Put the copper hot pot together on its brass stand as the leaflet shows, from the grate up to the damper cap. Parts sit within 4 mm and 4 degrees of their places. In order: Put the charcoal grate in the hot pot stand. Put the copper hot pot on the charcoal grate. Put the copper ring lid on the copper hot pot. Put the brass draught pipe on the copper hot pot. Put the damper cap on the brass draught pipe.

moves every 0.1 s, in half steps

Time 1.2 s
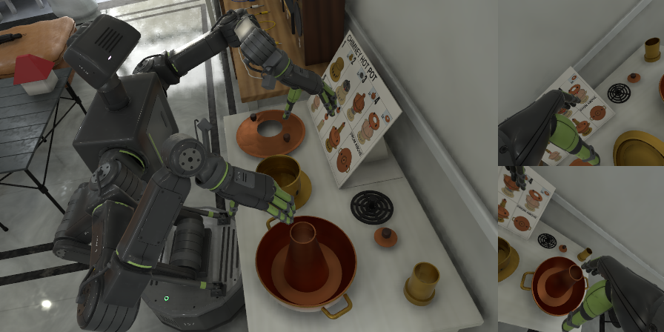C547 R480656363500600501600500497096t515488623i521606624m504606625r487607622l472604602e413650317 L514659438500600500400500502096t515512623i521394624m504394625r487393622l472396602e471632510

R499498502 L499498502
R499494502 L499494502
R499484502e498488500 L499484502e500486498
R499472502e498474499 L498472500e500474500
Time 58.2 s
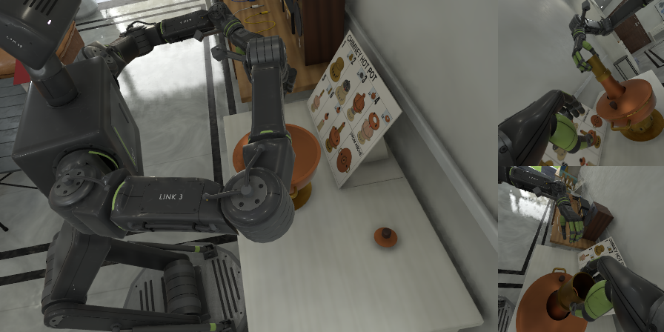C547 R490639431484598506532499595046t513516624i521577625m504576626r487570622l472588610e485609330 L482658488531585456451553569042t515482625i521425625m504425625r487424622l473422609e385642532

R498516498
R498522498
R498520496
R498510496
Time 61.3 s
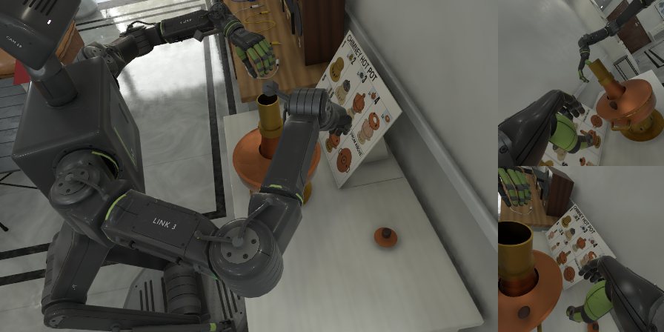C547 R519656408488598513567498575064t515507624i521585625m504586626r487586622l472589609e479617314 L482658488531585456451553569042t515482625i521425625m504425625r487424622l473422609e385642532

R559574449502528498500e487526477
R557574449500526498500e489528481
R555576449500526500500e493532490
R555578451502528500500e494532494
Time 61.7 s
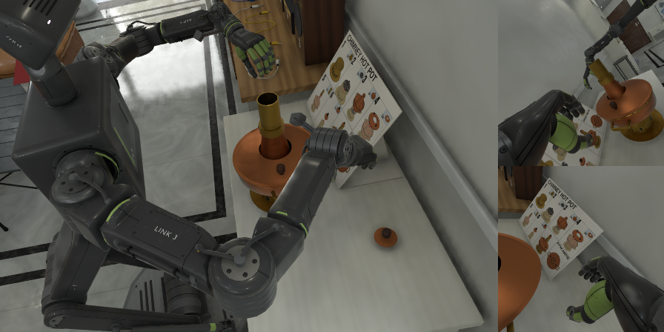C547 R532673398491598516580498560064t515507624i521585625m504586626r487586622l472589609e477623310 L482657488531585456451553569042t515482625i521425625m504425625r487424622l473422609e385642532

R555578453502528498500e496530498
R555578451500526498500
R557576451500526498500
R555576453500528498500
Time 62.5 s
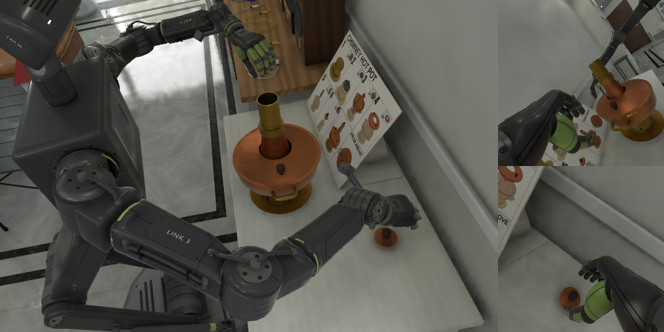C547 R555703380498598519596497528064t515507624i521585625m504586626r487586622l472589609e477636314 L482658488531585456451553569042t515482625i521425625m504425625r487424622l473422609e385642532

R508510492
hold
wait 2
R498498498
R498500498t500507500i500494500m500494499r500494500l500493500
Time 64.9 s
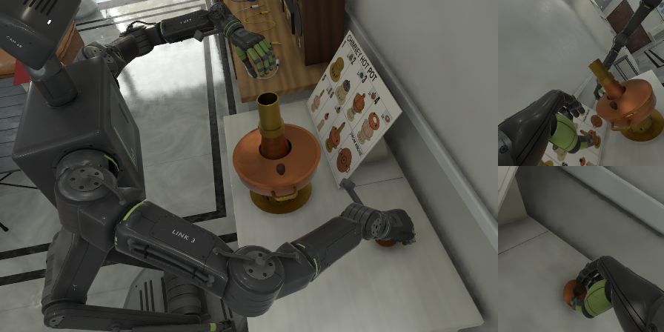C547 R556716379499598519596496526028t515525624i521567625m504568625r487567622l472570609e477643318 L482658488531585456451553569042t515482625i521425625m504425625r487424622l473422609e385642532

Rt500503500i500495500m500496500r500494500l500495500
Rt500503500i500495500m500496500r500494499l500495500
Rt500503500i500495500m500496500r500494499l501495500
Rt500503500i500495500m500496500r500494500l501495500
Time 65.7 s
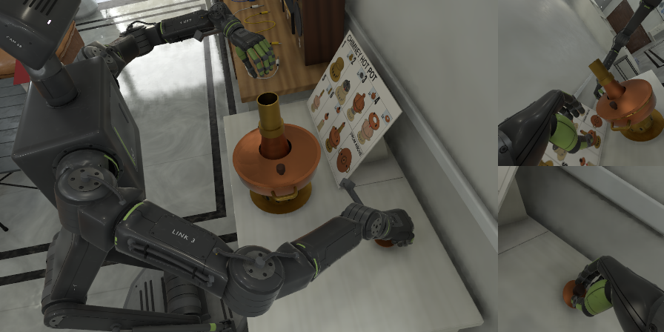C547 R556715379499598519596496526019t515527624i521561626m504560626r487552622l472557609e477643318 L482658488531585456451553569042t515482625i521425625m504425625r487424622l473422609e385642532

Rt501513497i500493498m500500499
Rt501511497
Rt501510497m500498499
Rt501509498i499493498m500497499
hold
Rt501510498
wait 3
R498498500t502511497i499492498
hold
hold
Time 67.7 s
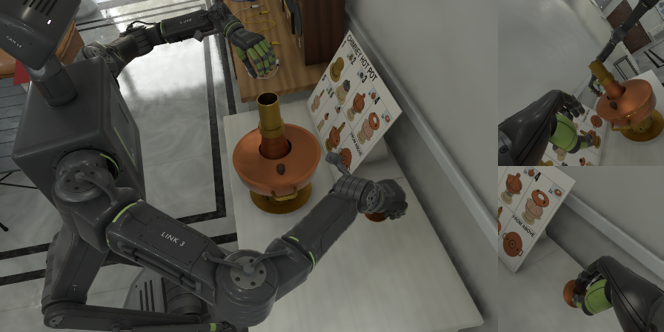C547 R547691386496598519591496541016t515530624i521560626m504561625r487554622l472557609e476632310 L482658488531585456451553569042t515482625i521425625m504425625r487424622l473422609e385642532

R448412533500478502500
R450414535500476500500e499462490
R450414535500476500500e502464498
R448414535500478502500e502468500
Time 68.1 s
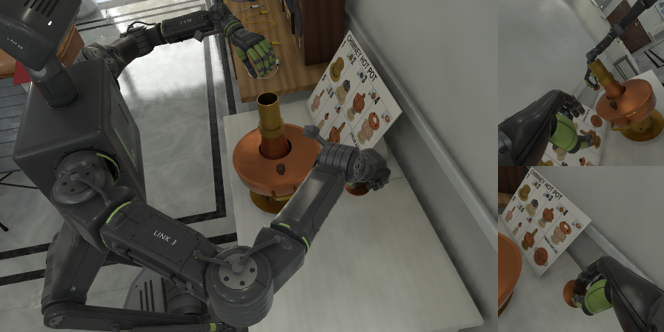C547 R538675392493598518584496555016t515530624i521560626m504561625r487554622l472557609e476624308 L482658488531585456451553569042t515482625i521425625m504425625r487424622l473422609e385642532

R450414535502478502500e504466502
R448418535500478502500
R448412535500478500500
R448412535500476500500
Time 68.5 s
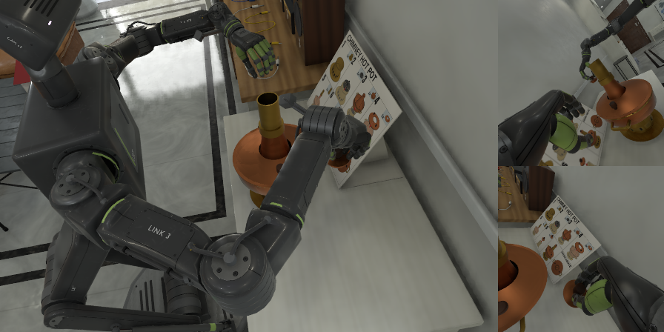C547 R525654401490598516572496569016t515530624i521560626m504561625r487554622l472557609e476617309 L482658488531585456451553569042t515482625i521425625m504425625r487424622l473422609e385642532

R450416535500476502500
R450416535500478502500
R448418537502478500500
R445420541502478500500
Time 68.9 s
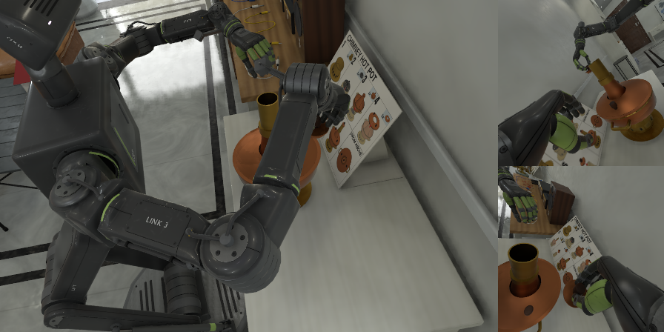C547 R514636409487598514559496581016t515530624i521560626m504561625r487554622l472557609e478610314 L482658488531585456451553569042t515482625i521425625m504425625r487424622l473422609e385642532

R441426547500478500500
R437436552500478500500
R432456560500478500500e513468547
R432476564500478502500
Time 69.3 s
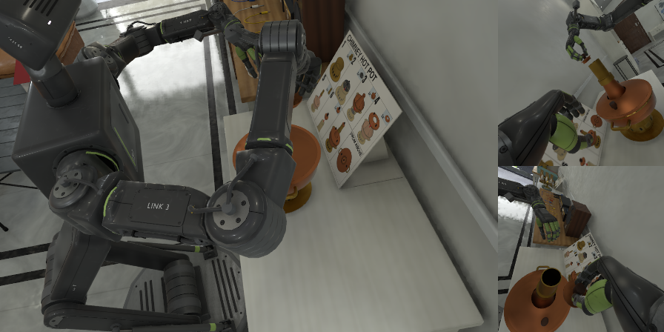C547 R500624421485598512544496589016t515530624i521560626m504561625r487554622l472557609e481603323 L482658488531585456451553569042t515482625i521425625m504425625r487424622l473422609e385642532

R441492557502482502500
R453504543502486500500
R470504526500490500500
R487502509
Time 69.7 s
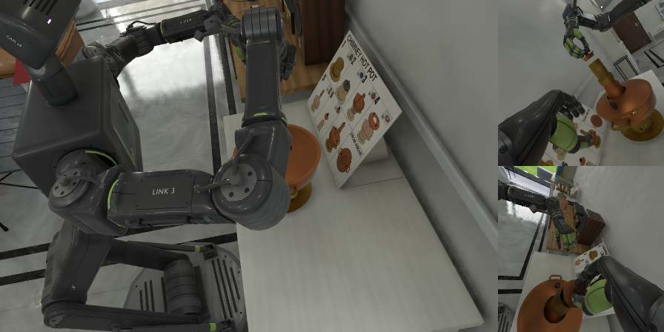C547 R490624431483598509534497594016t515530624i521560626m504561625r487554622l472557609e484602331 L482658489531585456451553569042t515482625i521425625m504425625r487424622l473422609e385642532

R496498502
R496498498502500500500
hold
hold
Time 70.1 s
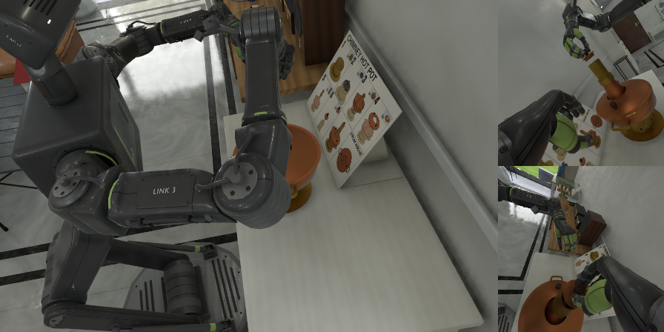C547 R489624431483598510534496594016t515530624i521560626m504561625r487554622l472557609e484602331 L482658488531585456451553569042t515482625i521425625m504425625r487424622l473422609e385642532

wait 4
R500498496
hold
hold
Ri499490496m500497499
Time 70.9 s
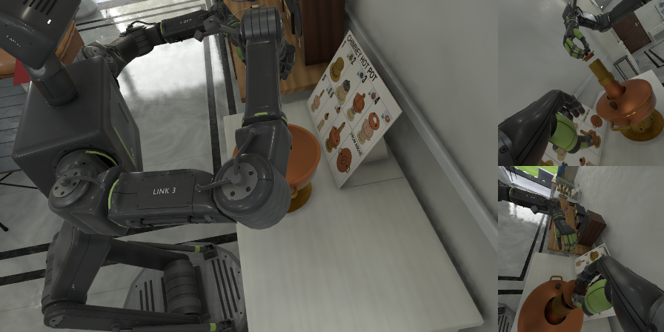C547 R489624431483598510534496594016t515530624i521560626m504561625r487554622l472557609e484602331 L482658488531585456451553569042t515482625i521425625m504425625r487424622l473422609e385642532

hold
R498504496500500498500
R498512494502500498500
R496516494502500498500
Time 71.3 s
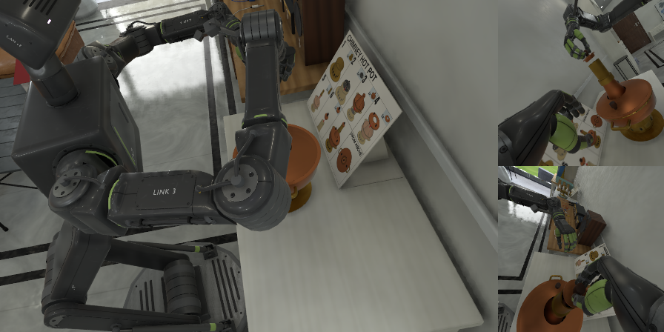C547 R489625431483598511534496594016t515530624i521560625m504561625r487554622l472557609e484603330 L482658488531585456451553569042t515482625i521425625m504425625r487424622l473422609e385642532

R496518496
R498514496
R498512498
R498514498
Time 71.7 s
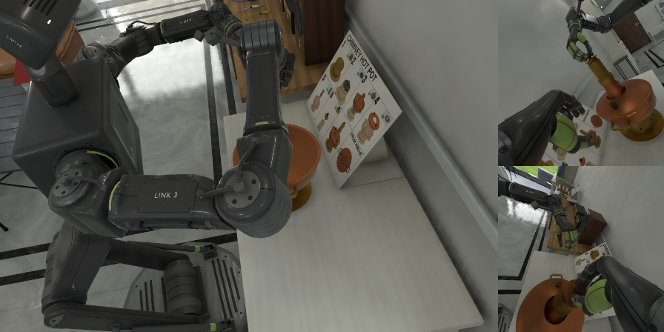C547 R489629431484598511534495594016t515530624i521560625m504561625r487554622l472557609e484605329 L482658488531585456451553569042t515482625i521425625m504425625r487424622l473422609e385642532

R498518496
R498512496
R498504496
R498500498
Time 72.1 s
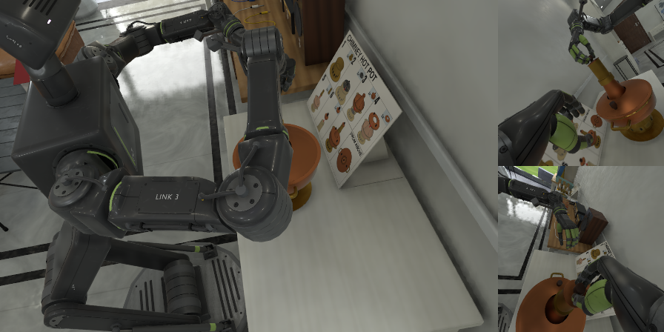C547 R489632431484598511534495594015t515530624i521561625m504561625r487554622l472557609e484606329 L482658488531585456451553569042t515482625i521425625m504425625r487424622l473422609e385642532

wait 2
Rt501510498i500493498
Rt500503500i500497500m500499500
Rt500499500i500501500m500501500r500501500l500501500
Rt500497500i500503500m500503500r500504500l500504500
Rt500495500i500505500m500505500r500506500l500506500
Rt500494500i500508500m500508500r500510500l501510500
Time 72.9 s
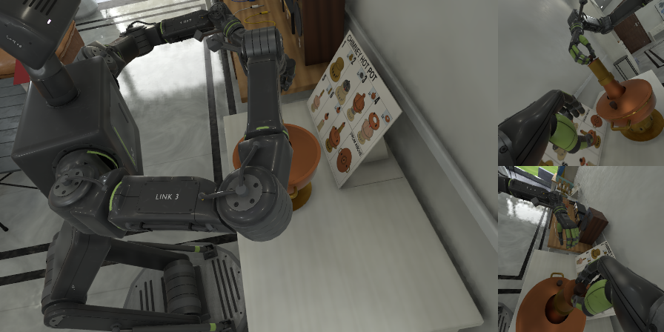C547 R489632431484598511534495594022t515527624i521564626m504564625r487558622l472560609e484606329 L482658488531585456451553569042t515482625i521425625m504425625r487424622l473422609e385642532

Rt500497500i500506500m500506500r500510500l500509500
Rm500503500r500509500l500508500
Rt500501500
hold
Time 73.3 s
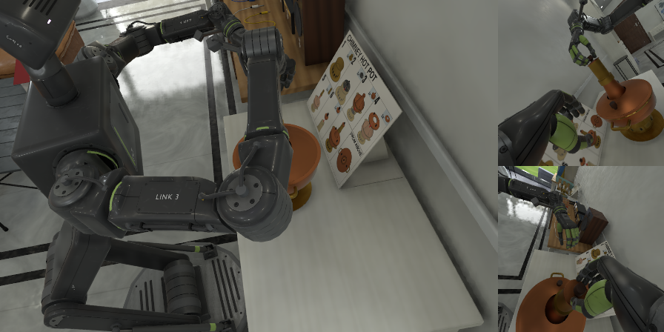C547 R489632431484598511534495594031t515524624i521570626m504569625r487569622l472571609e484606329 L482658488531585456451553569042t515482625i521425625m504425625r487424622l473422609e385642532

hold
R498486498t500489500i500511500m500511500r500512500l500512500
R498474496t500484500i500516500m500516500r500516500l500516500
R498460492
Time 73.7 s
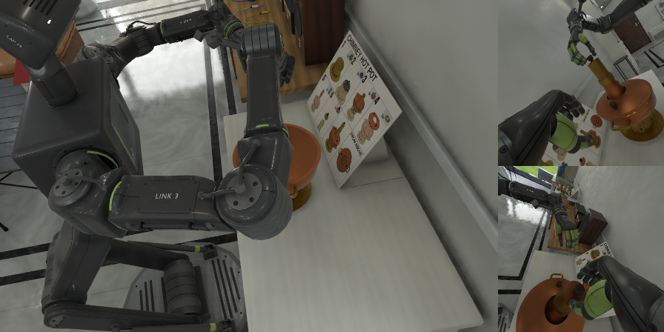C547 R489629431484598511534495594049t515515625i521579626m504579625r487580622l472582610e484605329 L482658488531585456451553569042t515482625i521425625m504425625r487424622l473422609e385642532

R499452482500504500500e492472494
R499456454500510500500
R498468424500514500500
R496484402502514500500
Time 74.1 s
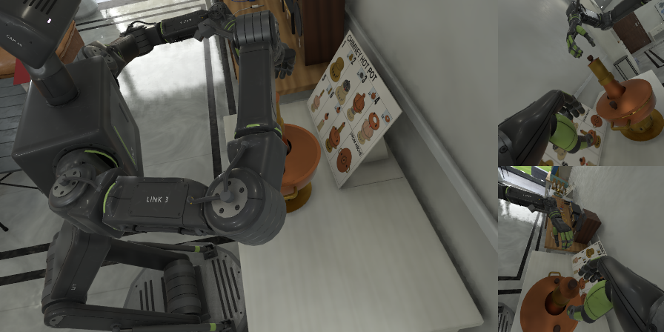C547 R489621422485598512540495592062t515508624i521586626m504585625r487586622l472587609e480601322 L482658489531585456451553569042t515482625i521425625m504425625r487424622l473422609e385642532

R494500395500514500500
R494508395500516500500
R494512397498516500500e445520413
R494512403498514500500e441516420
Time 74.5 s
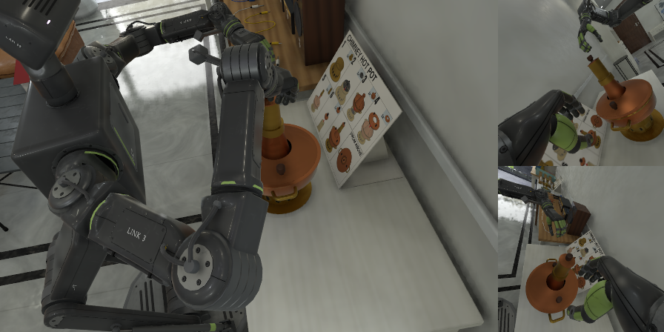C547 R489622399487598514550494586062t515508624i521586626m504585625r487586622l472587609e470605302 L482658488531585456451553569042t515482625i521425625m504425625r487424622l473422609e385642532

R493510417500512500500
R496508440500510502500
R496504462498506502500
R499500484 L500498500
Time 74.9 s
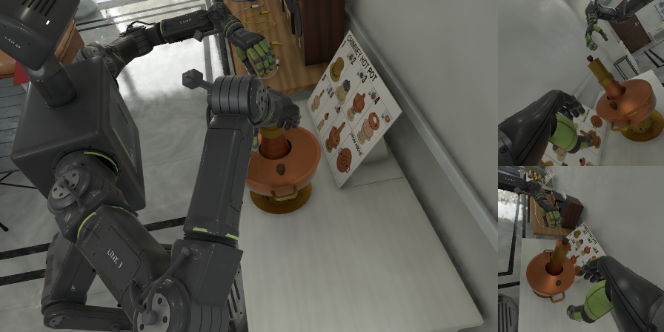C547 R488624386487598515557495582062t515508624i521586626m504585625r487586622l472587609e461608291 L482657488531585456451553569042t515482625i521425625m504425625r487424622l473422609e385642532

hold
hold
hold
R496498498
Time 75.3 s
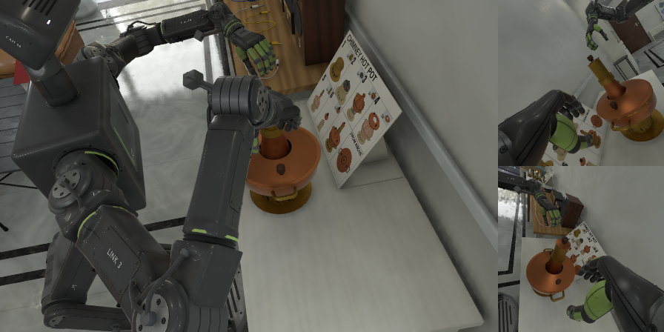C547 R488624385487598515557495582062t515508624i521586626m504585625r487586622l472587609e461609291 L482658488531585456451553569042t515482625i521425625m504425625r487424622l473422609e385642532

hold
hold
hold
hold
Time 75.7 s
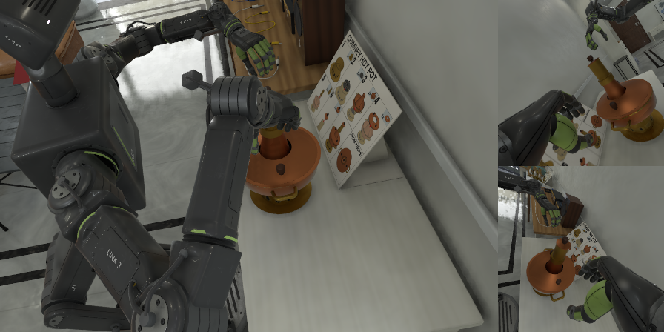C547 R488624385487598514557495582062t515508624i521586626m504585625r487586622l472587609e460609291 L482657488531585456451553569042t515482625i521425625m504425625r487424622l473422609e385642532

hold
hold
hold
hold
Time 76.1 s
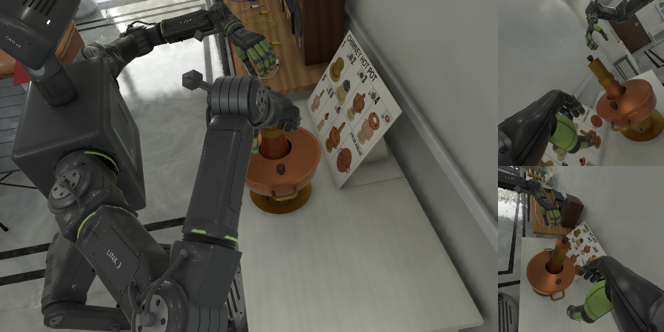C547 R488624385487598514557495582062t515508624i521586626m504585625r487586622l472587609e461609291 L482657488531585456451553569042t515482625i521425625m504425625r487424622l473422609e385642532

done
